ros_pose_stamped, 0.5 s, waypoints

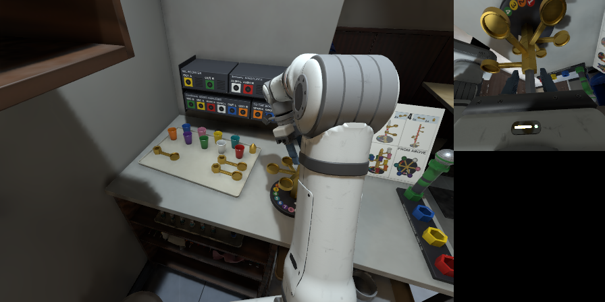R 475 -149 192, -45 -34 -82, 60 -80 0, 44. Base. Head -6 39. Camera 9 140 621, 77 -8 -63, -11 -99 0
pose: {position: {x: 0.4752, y: -0.1488, z: 0.1917}, orientation: {x: 0.905, y: 0.304, z: -0.283, w: 0.095}}
gripper: {position: 0.0441}
base: {forward: 0.0000, left: 0.0000, turn_left: 0.000}
head: {pan: -0.108, tilt: 0.685}

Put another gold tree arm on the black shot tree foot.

pose: {position: {x: 0.5374, y: -0.0551, z: 0.1981}, orientation: {x: 0.858, y: 0.443, z: -0.231, w: 0.119}}
base: {forward: -0.0001, left: 0.0000, turn_left: 0.000}
